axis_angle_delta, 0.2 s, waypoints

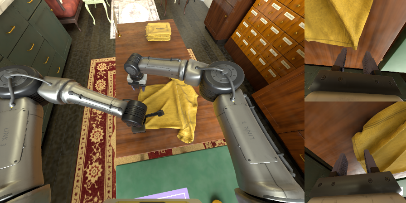R 560 77 74, 0 0 -100, -16 -99 0, 45. L 338 59 73, 1 0 -100, -99 -12 0, 45. Base. Head 0 64. Camera 222 0 578, 44 0 -90, 0 -100 0

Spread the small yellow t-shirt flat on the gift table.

right position: 0.0 0.0 -0.5; rotation: 0.10 0.46 -0.88 0.1
left position: 0.0 -0.1 -0.5
base: 0.0 0.0 0.0
